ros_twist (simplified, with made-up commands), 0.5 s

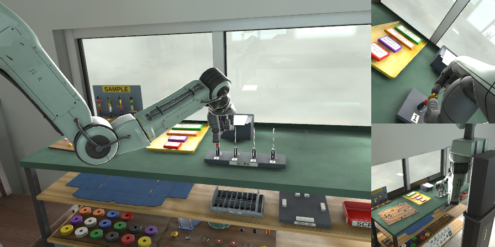R 570 -335 71, 7 2 -100, 100 7 7, 3, tips 22 40 128, 24 70 131, 8 53 78, -14 50 69. Base. Camera -364 -591 466, 88 35 -32, 35 -94 -6

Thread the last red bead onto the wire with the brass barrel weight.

twist: {linear: {x: 0.000, y: 0.000, z: 0.001}, angular: {x: -0.01, y: 0.00, z: 0.00}}
gripper: {position: 0.006}
thumb: {thumb_x: 0.000, thumb_y: -0.004, thumb_z: 0.001}
index: {index_x: -0.003, index_y: 0.009, index_z: 0.001}
middle: {middle_x: 0.000, middle_y: -0.002, middle_z: 0.012}
ring: {ring_x: 0.000, ring_y: -0.002, ring_z: 0.012}
cmd_vel: {linear: {x: 0.000, y: 0.000}, angular: {z: 0.000}}
